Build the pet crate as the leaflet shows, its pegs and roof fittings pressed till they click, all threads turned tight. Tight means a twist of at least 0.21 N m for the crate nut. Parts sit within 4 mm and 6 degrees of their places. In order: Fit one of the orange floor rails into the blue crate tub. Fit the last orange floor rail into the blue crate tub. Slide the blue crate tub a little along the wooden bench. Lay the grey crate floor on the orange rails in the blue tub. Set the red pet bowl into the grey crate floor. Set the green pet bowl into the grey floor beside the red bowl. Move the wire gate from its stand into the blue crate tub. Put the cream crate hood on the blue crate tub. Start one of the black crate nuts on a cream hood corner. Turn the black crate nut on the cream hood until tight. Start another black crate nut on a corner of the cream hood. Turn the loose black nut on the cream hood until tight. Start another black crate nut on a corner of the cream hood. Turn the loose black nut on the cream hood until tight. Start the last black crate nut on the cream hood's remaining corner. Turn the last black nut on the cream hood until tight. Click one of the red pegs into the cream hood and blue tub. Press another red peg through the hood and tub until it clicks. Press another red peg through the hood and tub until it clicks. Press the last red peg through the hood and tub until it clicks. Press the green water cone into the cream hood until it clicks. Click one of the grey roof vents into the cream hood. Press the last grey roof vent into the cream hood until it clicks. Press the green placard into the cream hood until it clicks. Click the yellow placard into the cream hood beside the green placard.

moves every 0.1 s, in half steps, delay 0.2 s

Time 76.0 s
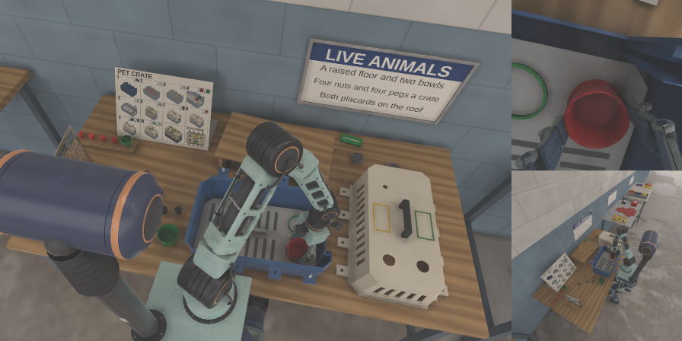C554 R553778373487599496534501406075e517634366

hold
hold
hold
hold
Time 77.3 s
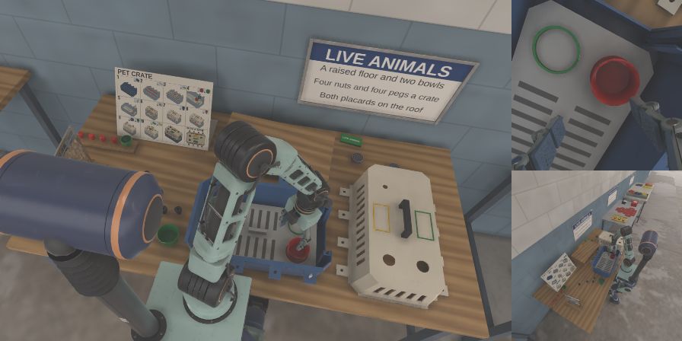C554 R541759380492600496562502422088e500621353

R430482527504462499503
R430482527504464497500
R430482527502464498504
R427484526502462500500
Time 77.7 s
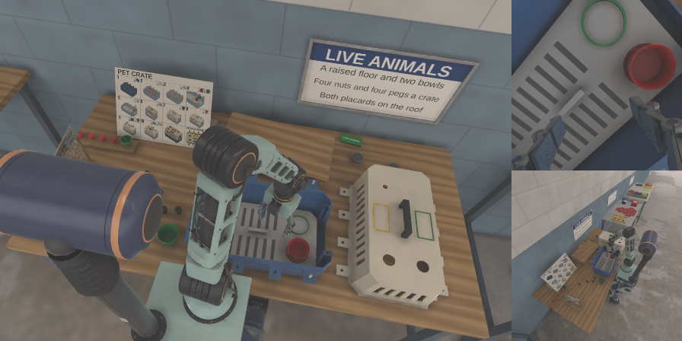C554 R525755386495600496582502443091e492618346

R429484523502462500500
R427484522500462498500
R425486522500462498500
R427486522500464500503
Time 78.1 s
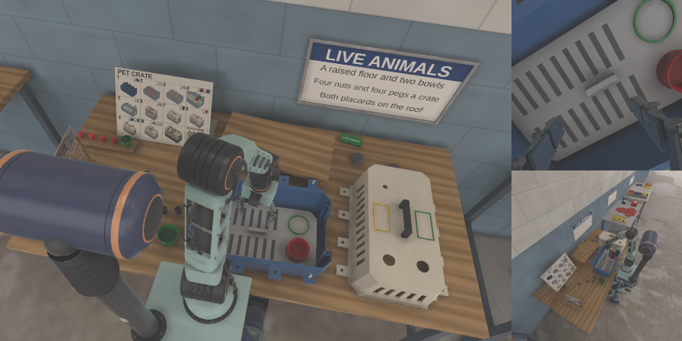C554 R509751392498600495595500469092e487616341

R428486519500464500500
R424488520500462500500
R424490518500464500500
R426490518500464500500
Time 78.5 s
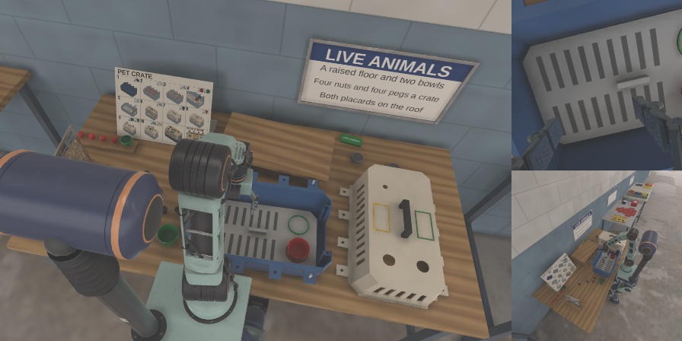C554 R492748396501600495600499498095e483616339

R424490516500462498500
R423494514500462498503
R423496512498462500500
R425500510498464500500
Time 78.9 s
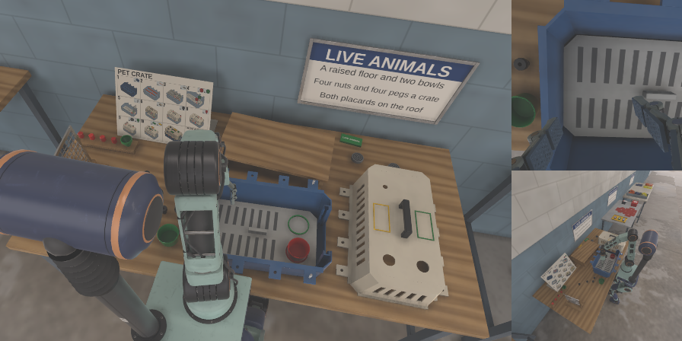C554 R476746400504600495596497527097e480616340

R424504508498464498500
R423510504498462498500
R422516498498462498500
R427524491498462500500
